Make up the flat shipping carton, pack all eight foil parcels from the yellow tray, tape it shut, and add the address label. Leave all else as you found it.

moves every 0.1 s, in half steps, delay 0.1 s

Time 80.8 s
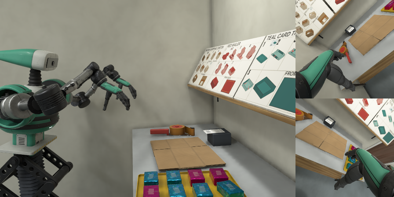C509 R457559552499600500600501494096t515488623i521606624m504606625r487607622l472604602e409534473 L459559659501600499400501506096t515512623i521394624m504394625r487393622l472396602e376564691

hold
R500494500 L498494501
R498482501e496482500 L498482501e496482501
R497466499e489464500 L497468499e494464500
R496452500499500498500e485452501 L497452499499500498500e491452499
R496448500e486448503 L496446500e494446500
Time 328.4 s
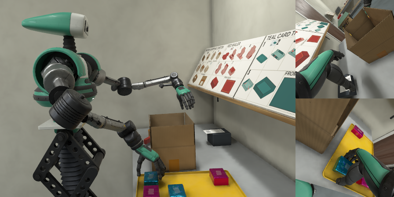C509 R495624500490599500599510497076t515501625i521592626m504592626r488592622l473592608e442537429 L552574614522596485485519597096t515512623i521394624m504393625r487393622l472396602e459540644

hold
hold
Rt500502500i500499500m500498500r500497500l500497501
Rt500504500i500497500m500495500r500495500l500495501
Rr500495500l500495501
Rt500504500i500497500m500495500r500495500
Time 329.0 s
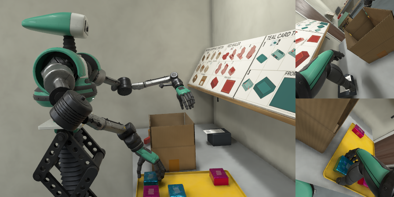C509 R495626499490599500599510497071t515504625i521590626m504589626r488589622l473586610e442538429 L552574614522596485485519597096t515512623i521394624m504393625r487393622l472396602e459540644

Rt500504500i500497500m500495500r500495500l499501499
Rt500504500m500495500r500495500l499502498
Rt500504500i500497500m500495500r500495500
Rt500504500i500497500m500495500r500495500
Rt500504500m500495500r500495500l500497500
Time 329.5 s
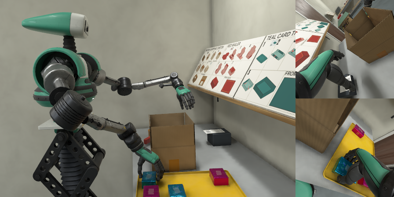C509 R495626499490599500599510497060t515509625i521586626m504582626r488581622l473585609e442538429 L552574614522596485485519597096t515512623i521394624m504393625r487393622l472396602e459540644

Rt500499500i500497500m500499500r500495500l500494500
Ri500496500r500501500
Rl500496500
Ri500496500l500495500
Ri500495500l500495500
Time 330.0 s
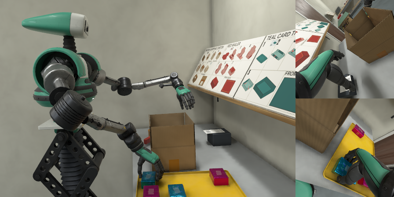C509 R495626499490599500599510497057t515508625i521581626m504580626r488580622l473577609e442538429 L552574614522596485485519597096t515512623i521394624m504393625r487393622l472396602e459540644

R500500500l500495500
Rt500502500i500499500m500499500l500501500
Rt500508499i500498499m500498499r500499500
Rt500513499i500496499m500497499
Rt500513499i500494499m500497499r500498500l500499500
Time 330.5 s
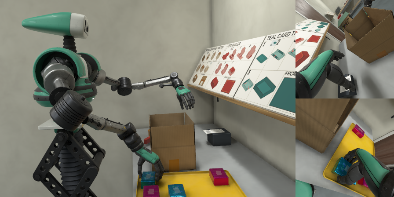C509 R495626499490599500599510497055t516509624i521579626m504579625r488580622l473576609e442538429 L552574614522596485485519597096t515512623i521394624m504393625r487393622l472396602e459540644

Rt500512499i500491499m500495499l500499500
Rm500494499
Rr500498500
Rt500512499l500499500
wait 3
R500492500
R503456501500498500500
R507414502498494501500
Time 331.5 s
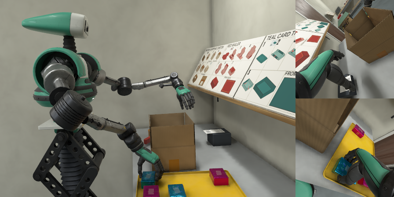C509 R495625500490599500599510497052t515511624i521578625m504578625r488578622l473575609e442538429 L552574614522596485485519597096t515512623i521394624m504393625r487393622l472396602e459540644

R517386506493480505500
R530374512488466507500e519450493
R540370517484456508500e530452500
R546370521485452510500e537458508
R553376527490446512500
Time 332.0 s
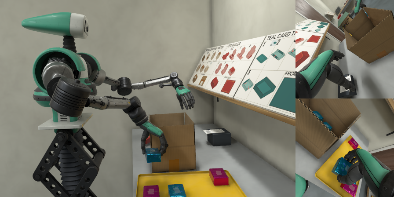C509 R502592502487598488596516522052t515511624i521578625m504578625r488578622l473575609e446524427 L552574614522596485485519597096t515512623i521394624m504393625r487393622l472396602e459540644

R561382533497438514500
R569396547505434513500
R572410561513432512500
R570422578516436509500
R565430593518442504500
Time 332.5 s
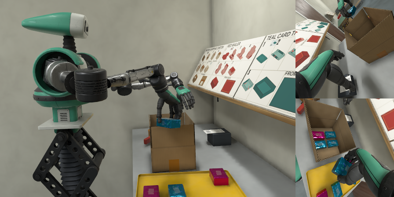C509 R520564514485597482565523572052t515511624i521578625m504578625r488578622l473575609e464519439 L552574614522596485485519597096t515512623i521394624m504393625r487393622l472396602e459540644

R553448608516446498500
R542472617511446496500e567496599
R523514619500444496500e558502609
R507552615492446495500e546512611
R497564595489454493500e529516596
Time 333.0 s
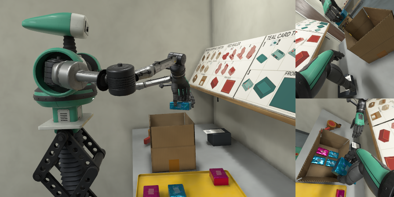C509 R532558544494599484519517597052t515511624i521578625m504578625r488578622l473575609e481520467 L552574614522596485485519597096t515512623i521394624m504393625r487393622l472396602e459540644

R494558569490464495500e518514577
R494532536492480496500
R497512510
hold
hold
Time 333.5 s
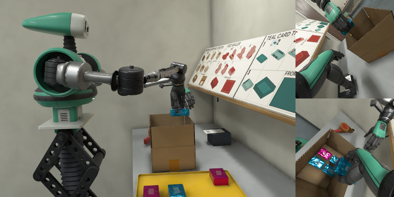C509 R531568557500597477498523597052t515511624i521578625m504578625r488578622l473575609e484521478 L552574615522596485485519597096t515512623i521394624m504393625r487393622l472396602e459541644

Rm500497499r500498499
hold
R499518498
R500550496
R501578491
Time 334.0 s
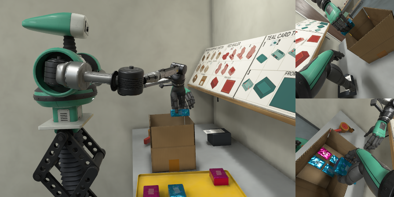C509 R531571556500597477498523597052t515511624i521578625m504578625r488577621l473575609e483524478 L552574615522596485485519597096t515512623i521394624m504393625r487393622l472396602e459541644

R502596489
R503602490
R503604490e489540506
R503602490e488538509
R503600490e488538513
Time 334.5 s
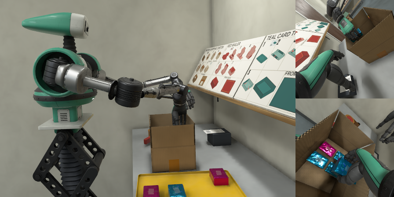C509 R532597554500597477498523597052t516511624i521578625m504578625r488577621l473575609e480535479 L552574614522596485485519597096t515512623i521394624m504393625r487393622l472396602e459541644

R502584493
R501558497
R502534499
R500514500
hold
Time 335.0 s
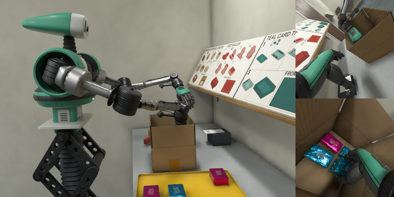C509 R532615553500597477498523597052t516511624i521578625m504578625r488577621l473575609e478541483 L552574614522596485485519597096t515512623i521394624m504393625r487393622l472396602e459541644

hold
R500500500t500506500i500496500m500498500r500499500
R500502500t501500500i500499500m500499500r500499500
R500502500t500499500i500501500m500501500r500501500l500501500
R500502500t500499500i500502500m500502500r500502500l500502500
R500500500t500499500i500503500m500503500r500503500l500503500
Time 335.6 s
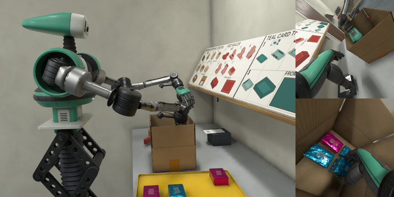C509 R532615553500597477498523597056t516508624i521579625m504579625r488578621l473576609e478541483 L552574615522596485485519597096t515512623i521394624m504393625r487393622l472396602e459541644

R500490500t500498500i500503500m500503500r500503500l500504500
R499456503t499493500i500509500m500509500r500511500l500512500
R500420504t499493500i500510500m500511500r500512500l500515498
R498392507t499496500i500508500l500511498
R497378510t500499500r500504500e515446482
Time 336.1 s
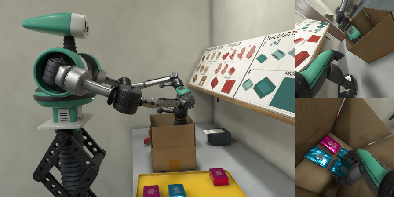C509 R532606553501597477498523597071t515503624i521588626m504588625r488588621l473589609e479538480 L552574614522596485485519597096t515512623i521394624m504393625r487393622l472396602e459541644

R496374512e515442490
R498376507503502501500e513446489
R500386483509508496500
R505398451519516493500
R510428413530526489500
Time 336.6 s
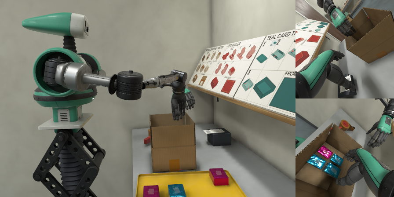C509 R532573554502598480501520598075t515501624i521592626m504592625r487592621l472594608e482525473 L552574615522596485485519597096t515512623i521394624m504393625r487393622l472396602e459541644

R512460382537536484500
R504490368535546485500
R497510371529554491500e398506376
R490530378519558499500
R486544383510560505500
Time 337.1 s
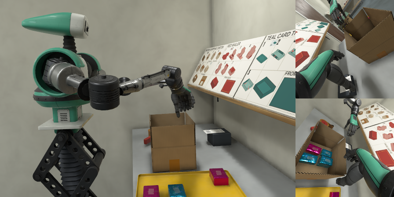C509 R534564525513599507538489592075t515501624i521592626m504592625r487592621l473594608e462526439 L552574614522596485485519597096t515512623i521394624m504393625r487393622l472396602e459541644

R482554389504558509500
R481558392501556515500
R480566396497556516500
R478574401495556515500
R476582408496556512500
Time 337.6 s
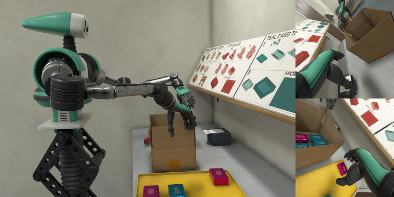C509 R528581492506600504584493554075t515501624i521592626m504592625r487592621l473594608e438523423 L552574614522596485485519597096t515512623i521394624m504393625r487393622l472396602e459541644

R475586417497556510500
R476592424498554505500
R478596429497550503500
R486588450497538503500
R491570471498522501500
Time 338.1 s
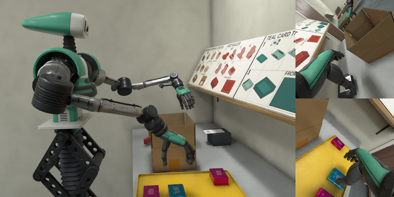C509 R521605471500600501600500507075t515501624i521592626m504592625r487592621l473594608e432526422 L552574614522596485485519597096t515512623i521394624m504393625r487393622l472396602e459541644

R496540489498510501500
R499514496
hold
hold
R496514501500502500500
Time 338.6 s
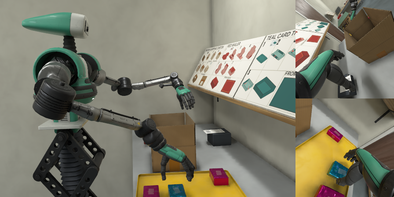C509 R521613468500600500600500500075t515501624i521592626m504592625r487592621l473594608e433528422 L552574615522596485485519597096t515512623i521394624m504393625r487393622l472396602e459541644

R492530501
R494542500500502500500e508512505
R497544499
R500538500
R498530501
